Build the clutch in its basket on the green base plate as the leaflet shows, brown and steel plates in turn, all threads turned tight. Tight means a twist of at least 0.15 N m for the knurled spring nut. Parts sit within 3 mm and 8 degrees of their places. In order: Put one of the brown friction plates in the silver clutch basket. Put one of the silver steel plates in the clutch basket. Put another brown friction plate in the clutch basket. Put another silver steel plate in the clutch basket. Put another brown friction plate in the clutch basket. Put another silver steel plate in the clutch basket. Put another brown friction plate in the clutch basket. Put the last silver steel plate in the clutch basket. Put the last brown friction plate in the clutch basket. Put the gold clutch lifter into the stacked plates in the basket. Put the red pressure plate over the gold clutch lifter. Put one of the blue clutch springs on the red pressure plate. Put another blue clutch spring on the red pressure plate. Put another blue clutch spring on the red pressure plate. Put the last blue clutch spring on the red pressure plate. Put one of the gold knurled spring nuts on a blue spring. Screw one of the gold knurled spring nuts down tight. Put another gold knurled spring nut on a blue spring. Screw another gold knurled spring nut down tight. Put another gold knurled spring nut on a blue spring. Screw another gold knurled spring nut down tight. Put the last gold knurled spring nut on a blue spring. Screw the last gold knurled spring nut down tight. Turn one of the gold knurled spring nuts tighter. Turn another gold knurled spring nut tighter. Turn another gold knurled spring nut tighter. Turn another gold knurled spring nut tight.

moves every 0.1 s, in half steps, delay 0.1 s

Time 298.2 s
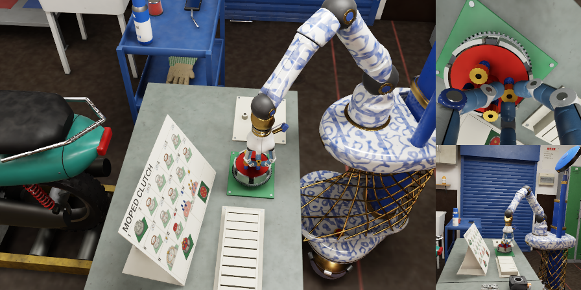C549 R529774471500600499489499401013t500486646i514508645m487507645e579661512

R502502498502618500500
R502502498500620500500
R502502498500620500500
R500502498500620500500
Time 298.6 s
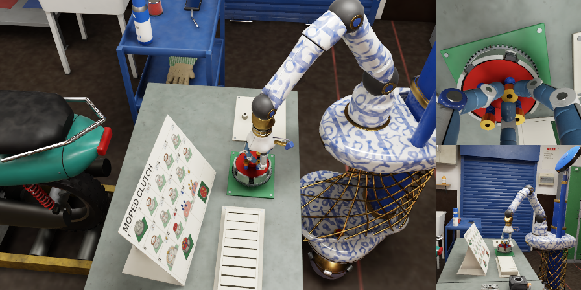C549 R530774471500600500417500445013t500486646i514507645m488507645e583660506

R500502500500620500500
R500502500500620500500
R500502500500620500500
R498502500500618500500
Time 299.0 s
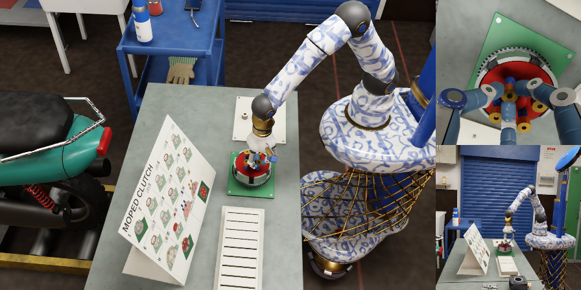C549 R530774471500600499404500529013t500486646i514507645m488507645e585660500

R498502500500620500500
R498502502502620500500
R498502502502620500500
R498502502502620500500
